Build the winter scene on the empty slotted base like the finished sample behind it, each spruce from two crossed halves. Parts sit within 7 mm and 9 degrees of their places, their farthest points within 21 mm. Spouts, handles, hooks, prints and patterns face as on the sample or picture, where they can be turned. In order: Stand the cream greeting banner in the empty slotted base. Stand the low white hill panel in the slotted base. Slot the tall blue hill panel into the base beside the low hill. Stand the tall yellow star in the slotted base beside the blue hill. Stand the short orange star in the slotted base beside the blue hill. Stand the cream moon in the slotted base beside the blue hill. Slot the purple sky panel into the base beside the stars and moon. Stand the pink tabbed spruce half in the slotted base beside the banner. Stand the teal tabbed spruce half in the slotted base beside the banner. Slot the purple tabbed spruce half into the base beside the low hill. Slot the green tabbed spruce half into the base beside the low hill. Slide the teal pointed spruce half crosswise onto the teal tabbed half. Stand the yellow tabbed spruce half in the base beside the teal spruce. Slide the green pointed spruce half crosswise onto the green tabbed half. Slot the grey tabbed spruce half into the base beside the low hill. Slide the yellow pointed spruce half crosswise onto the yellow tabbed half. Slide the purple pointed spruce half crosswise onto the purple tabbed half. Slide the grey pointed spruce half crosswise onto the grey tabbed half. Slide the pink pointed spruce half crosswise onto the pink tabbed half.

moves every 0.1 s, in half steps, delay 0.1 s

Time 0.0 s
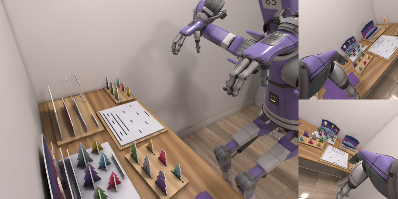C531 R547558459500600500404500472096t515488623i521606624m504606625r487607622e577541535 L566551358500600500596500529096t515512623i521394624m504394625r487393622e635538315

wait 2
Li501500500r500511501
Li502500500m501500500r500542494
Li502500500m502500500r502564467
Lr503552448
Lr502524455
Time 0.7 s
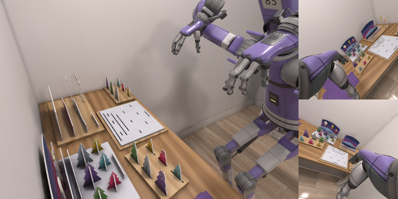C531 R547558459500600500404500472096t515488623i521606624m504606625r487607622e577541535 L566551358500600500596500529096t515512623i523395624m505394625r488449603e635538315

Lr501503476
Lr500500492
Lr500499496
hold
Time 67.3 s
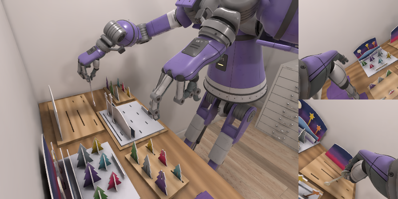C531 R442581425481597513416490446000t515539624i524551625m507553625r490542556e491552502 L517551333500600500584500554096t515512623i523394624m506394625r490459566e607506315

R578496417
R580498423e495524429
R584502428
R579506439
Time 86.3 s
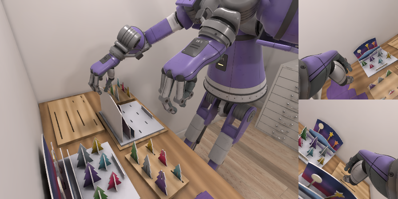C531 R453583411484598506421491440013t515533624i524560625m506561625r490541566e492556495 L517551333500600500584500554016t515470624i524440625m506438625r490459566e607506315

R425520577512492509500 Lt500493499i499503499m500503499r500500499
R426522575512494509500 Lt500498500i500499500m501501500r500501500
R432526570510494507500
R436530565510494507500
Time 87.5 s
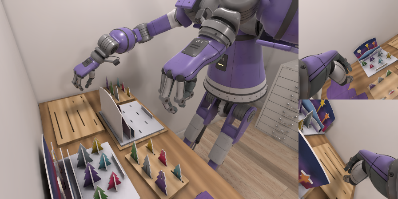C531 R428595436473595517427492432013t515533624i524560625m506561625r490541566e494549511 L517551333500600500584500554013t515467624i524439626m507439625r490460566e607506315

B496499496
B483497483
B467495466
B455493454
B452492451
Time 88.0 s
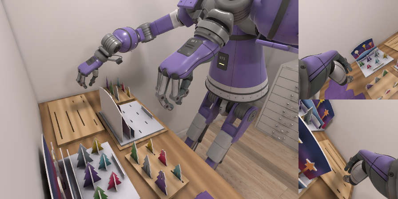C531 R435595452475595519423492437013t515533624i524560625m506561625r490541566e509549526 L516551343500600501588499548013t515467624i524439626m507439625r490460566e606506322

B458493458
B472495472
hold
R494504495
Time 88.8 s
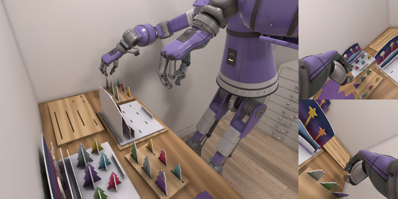C531 R449595478476595522417492445013t515533624i524560625m506561625r490541566e527549540 L519551362500600500592500539013t515467624i524439626m507439625r490460566e605506329

hold
hold
hold
hold
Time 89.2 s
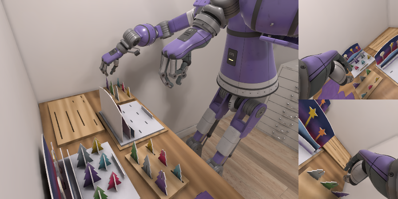C531 R449595478476595522417492445013t515533624i524560625m506561625r490541566e527549541 L519551362500600500592500539013t515467624i524439626m507439625r490460566e605506329

hold
Re508522491
Re515542484
Re519552479
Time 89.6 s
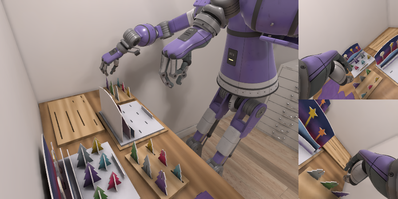C531 R449595478476595521417492445013t515533624i524560625m506561625r490541566e528553539 L519551362500600500592500539013t515467624i524439626m507439625r490460566e605506329

R500500500e520552473
Re522552469
Re521552465
Re519546466
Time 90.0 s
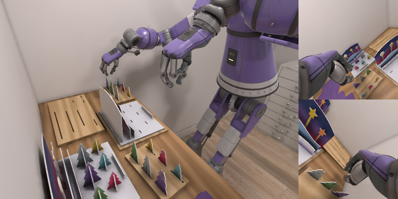C531 R449595478476595521417492445013t515533624i524560625m506561625r490541566e533564533 L519551362500600500592500539013t515467624i524439626m507439625r490460566e605506329

hold
hold
hold
hold
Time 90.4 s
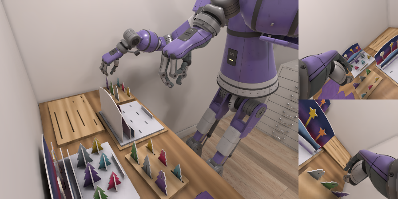C531 R449595478476595522417492445013t515533624i524560625m506561625r490541566e534567530 L519551362500600500592500539013t515467624i524439626m507439625r490460566e605506329

R501494504 L500508500500498500500
R502488513 L500518500
R507492530 L500536500498494501500
R513502548 L497552500500492503500
R516516565 L497570500498490504500
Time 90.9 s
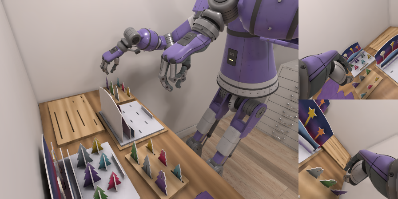C531 R450594482476595522417492445013t515533624i524560625m506561625r490541566e536565535 L519556362499600499591501542013t515467624i524439626m507439625r490460566e604508329

R519528580 L497586500498488504500
R522540583e552486554 L497598500498486504500e480536503
R520548585 L497608500498486504500e476540505
R517548570 L497610500498486504500e473546507
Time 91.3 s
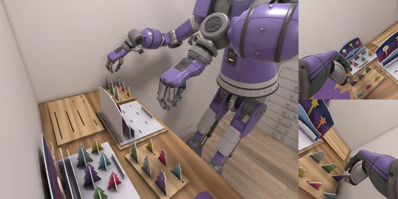C531 R454600499476595521417492445013t515533624i524560625m506561625r490541566e546562547 L518574362497600498587503550013t515467624i524439626m507439625r490460566e600516329

R511544549 L497608500498486504500e471552511
R506534528 L497600500496486505500e472550513
R503528510 L497594500496488505500e473548515
R501516502 L497580500498490504500e478542514
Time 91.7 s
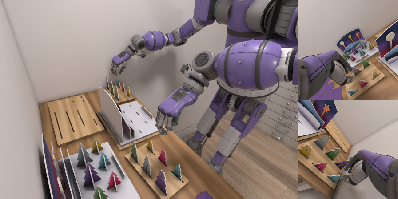C531 R456608508476595522417492445013t515533624i524560625m506561625r490541566e551562550 L517596361495600496581507558013t515467624i524439626m507439625r490460566e595526332

L499562498500492503500
R500500500 L500542500498494501500
L500528500
L500512500
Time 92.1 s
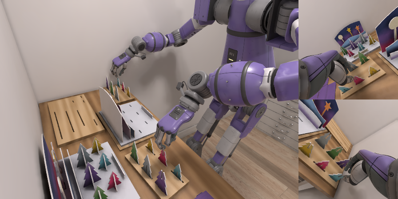C531 R456610508476595522417492445013t515533624i524560625m506561625r490541566e551562550 L517608361493600495578509562013t515467624i524439626m507439625r490460566e592532334

hold
L500500500
hold
hold
Le510516500
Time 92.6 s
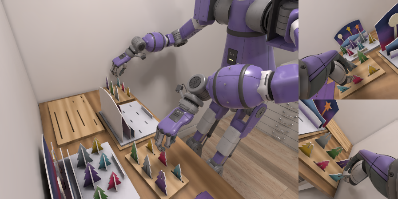C531 R456610508476595522417492445013t515533624i524560625m506561625r490541566e551562550 L517609361493600494578509562013t515467624i524439626m507439625r490460566e592532334

Le521532502
Le525542504
Le525542507
Le526544508
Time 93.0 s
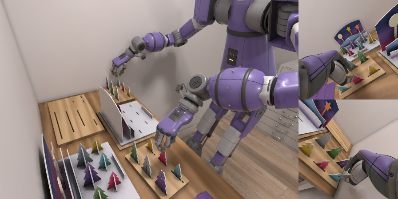C531 R456610508476595522417492445013t515533624i524560625m506561625r490541566e551562550 L517609361494600495578508562013t515467624i524439626m507439625r490460566e597540335

Le524542509
Le522542513
Le521540515
hold
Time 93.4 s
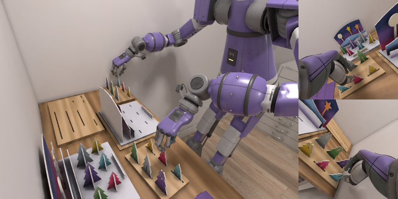C531 R456609508476595522417492445013t515533624i524560625m506561625r490541566e551562550 L517609361493600494578509562013t515467624i524439626m507439625r490460566e602549337

hold
hold
hold
L499516498
L498532497
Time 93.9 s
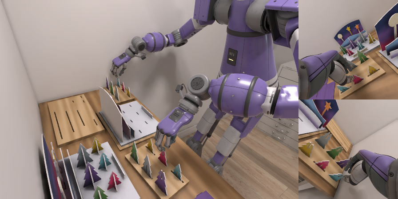C531 R456610508476595522417492445013t515533624i524560625m506561625r490541566e551562550 L517609361493600494578509562013t515467624i524439626m507439625r490460566e602550338

L497544500
L500544500
L500538500501500502500
L500526500
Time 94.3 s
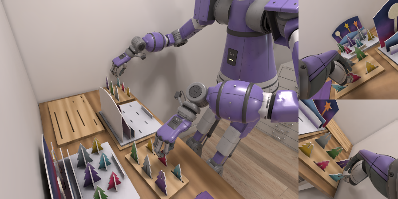C531 R456610508476595522417492445013t515533624i524560625m506561625r490541566e551562550 L517618361493600495578509562013t515467624i524439626m507439625r490460566e602554340

L500514500
hold
hold
hold
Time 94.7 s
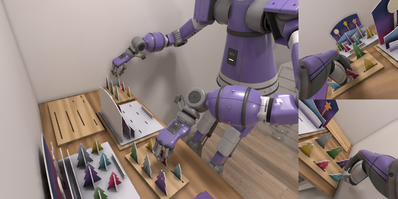C531 R456610508476595522417492445013t515533624i524560625m506561625r490541566e551562550 L517621361493600495578509562013t515467624i524439626m507439625r490460566e602554340

L500502500t500496500i500506500m500505500
hold
L500502500t500496500i500506500m500505500
Lt500496500i500507500m500505500
L500494500t500496500m500505500
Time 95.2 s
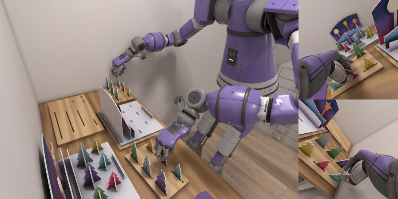C531 R456610508476595522417492445013t515533624i524560625m506561625r490541566e551562550 L517621361493600495578509562003t515463624i524446626m507445625r490460566e602555340

L500484500t500496500m499505500
L498470501t500497499i499504498m499502499
L498462507t501491497i498505498m499503498r500499498
L494458522t502485494i498506497m500505496r500500497
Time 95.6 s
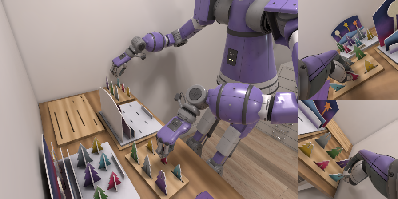C531 R456610508476595522417492445013t515533624i524560625m506561625r490541566e551562550 L516616362493600495578509562000t514464625i524451625m506447626r490460566e602553339

L488462538500502500500t503483493i499504498m500506496
L484468559499504498500t503482494m499507497r500500497
L480472574499504498500t503484495i499504499m499507497r500500497e451512521
L476476589500506500500e439516532
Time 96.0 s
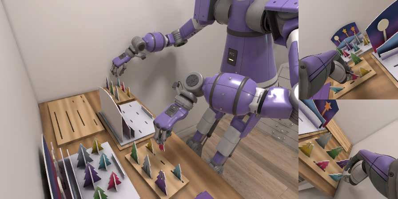C531 R456610508476595522417492445013t515533624i524560625m506561625r490541566e551562550 L513609373493600495579509560000t514462624i524451625m506448625r490460562e595554342

L474484599500506500500i499505498r500499497e435522543
L472490603500506500500e433526554
L473496602500506500500i497508497r500499497e435526560
L473502602500506500500e439526565
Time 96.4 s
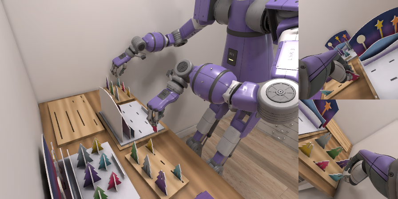C531 R456610508476595522417492445013t515533624i524560625m506561625r490541566e551562550 L508606391493600495581509557000t515462624i525449626m506447625r490459559e585558349

L475506598500506500500e444524569
L476514589t502484494i498508497r500499498e451520566
L480520577500504500500
L486526555
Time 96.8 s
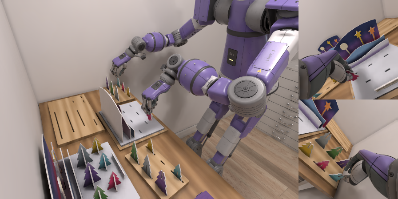C531 R456610508476595522417492445013t515533624i524560625m506561625r490541566e551562550 L503609413493600495584509554000t515461624i524449626m506447625r490458556e571564366

L492530536
L496528518501502502500
L499522508
L500512500
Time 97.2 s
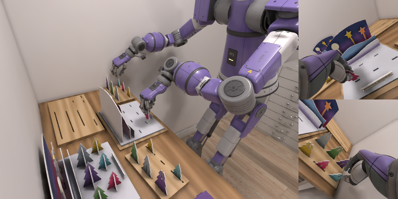C531 R456610508476595522417492445013t515533624i524560625m506561625r490541566e551562550 L501614418492600495584509553000t515461624i524449626m506447625r490458556e570566371

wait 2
L500500500
R500502500 L500500500500498500500
R500516500 L496506498502490499500
R500530500 L494512495504484499500
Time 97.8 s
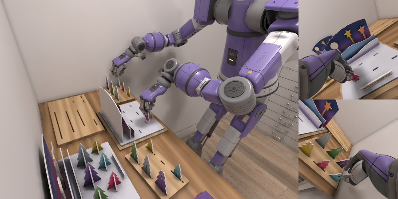C531 R456610508476595522417492445013t515533624i524560625m506561625r490541566e551562549 L501615418492600495584509554000t515461624i524449626m506447625r490458556e570567372

R500542500 L495516496504488499500
R499544498 L499516498
R500536500 L500518500
R500524500 L500518500
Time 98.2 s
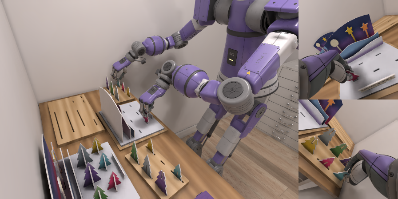C531 R456619508477595522417492445013t515533624i524560625m506561625r490541566e552566547 L501618417493600497580507560000t515461624i524449626m506447625r490458556e571569374

R500512500 L500518500e498500501
R500504500 L500520500
L502514499
L502508499
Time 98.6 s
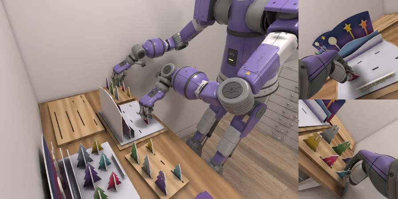C531 R456621508476595522417492445013t515533624i524560625m506561625r490541566e552566546 L500622417493600497580508560000t515461624i524449626m506448625r490458556e571569374

hold
hold
R500502500t500503500i500496500m500496500 L502504499t501492498i499504499m500504499
R500504500 L502502499t501500500i500501500m500501500
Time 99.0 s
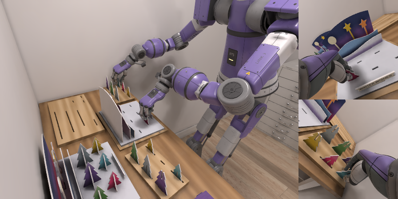C531 R456621508476595522417492445012t515533624i524560625m506560625r490541566e552567546 L500622417493600497580508560000t515461624i524449626m506447625r490458556e571569374

Rt500503500i500496500m500496500 Lt500501500i500499500m500499500
Rt500503500i500496500m500495500 L500498500t500501499i500498500m500498499
R499490498i500496500 L500490500t500501499i501494501m500497499
R499480498t499503500i500496500m500495500 L500478500t500502500i501494501m500497500
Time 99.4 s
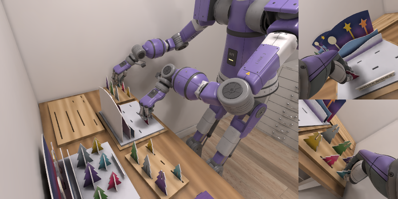C531 R456621508476595522417492445002t516537624i524554625m507554625r490541566e552567546 L501621417493600497580507560002t515465624i524449626m507446625r490458556e571569374

R499466496t499503500i500496500 L500462500t500506500i500488500m500494500r500501504
R500456490t500503499i499499499m500499499 L500452497t500505500r500502506
R502454469t501508497i499497498m499497498r500500498 L500452490t500502500i499493499m500496500r500502506
R502456446t502513495i498495498m499495497r500500497 L502456479t500499500i500498499r500501506e496480478
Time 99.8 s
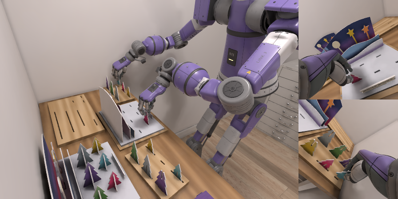C531 R456612505476595522417492445000t515538624i523553625m506553625r490541565e551565547 L501612416493600497580508560015t515469624i524439626m507440625r490460561e570566372

R509462421i499495498 L508466460e507478462
R519464404i499493498m500494497r500500497 L510468436r500500503e519476449
R532472395r500500497 L513472416499498498500e533478436
R540478396498500501500t501512496 L515474402e542474432
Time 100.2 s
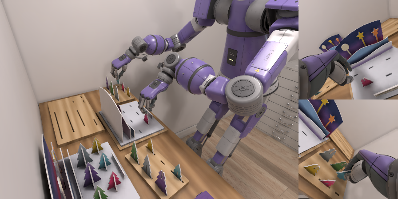C531 R460605486476595522417492445000t515539623i524552625m507553625r490541561e547570539 L503605404493600497579508560013t515468624i524439625m507439625r490460565e573562362

R550486396r500500497 L517476395r500500501e551470428
R555490400 L516480394e556466431
R559498402 L516484394e558466437
R563502404r500501498 L517486391498498501500e560464443
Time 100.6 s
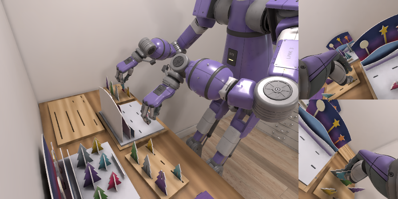C531 R471603465476595521417491445000t515539624i524552625m507553625r490541559e547578526 L506601382493600496579507561013t515468624i524439625m507439625r490460566e585555347

R566508404 L518488390
R564512405 L517490388
R556522411t502512496i498494497r500501499 L517496391499498498500
R546528421 L516498394
